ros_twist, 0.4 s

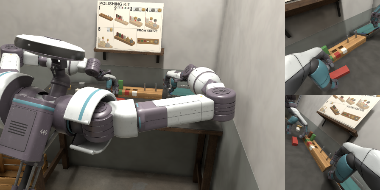R 882 -249 909, 24 29 -93, 60 71 38, 25, tips 21 35 153, 30 80 155, 5 81 154. L 765 80 851, 2 -23 -97, -100 -6 0, 48, tips 22 -24 153, 30 -92 154, 6 -92 154. Base. Camera -619 -655 1582, 84 33 -43, 37 -93 3

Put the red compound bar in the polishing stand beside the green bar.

right_twist: {linear: {x: 0.000, y: 0.000, z: 0.000}, angular: {x: 0.00, y: 0.00, z: 0.00}}
right_gripper: {position: 0.025}
right_thumb: {thumb_x: 0.000, thumb_y: 0.000, thumb_z: 0.000}
right_index: {index_x: 0.000, index_y: 0.000, index_z: 0.000}
right_middle: {middle_x: 0.000, middle_y: 0.000, middle_z: 0.000}
left_twist: {linear: {x: 0.001, y: 0.000, z: -0.005}, angular: {x: -0.02, y: 0.00, z: 0.04}}
left_gripper: {position: 0.048}
left_thumb: {thumb_x: 0.000, thumb_y: 0.000, thumb_z: 0.000}
left_index: {index_x: 0.000, index_y: 0.000, index_z: 0.000}
left_middle: {middle_x: 0.000, middle_y: 0.000, middle_z: 0.000}
cmd_vel: {linear: {x: 0.000, y: 0.000}, angular: {z: 0.000}}
